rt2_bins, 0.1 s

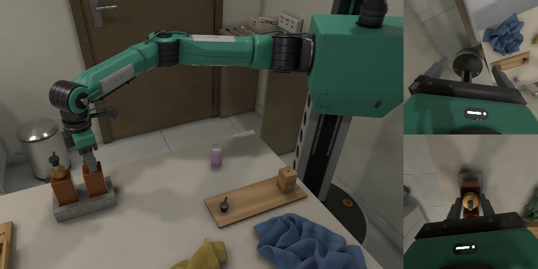R 507 -783 155, -1 0 -100, 77 64 0, 44. L 572 45 374, 0 0 -100, 0 -100 0, 110. Base. Camera 1118 -375 740, -79 -12 -60, -14 99 -1

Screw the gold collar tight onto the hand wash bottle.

0 128 128 128 128 128 144 199 128 128 128 128 128 128 0 128 128 128
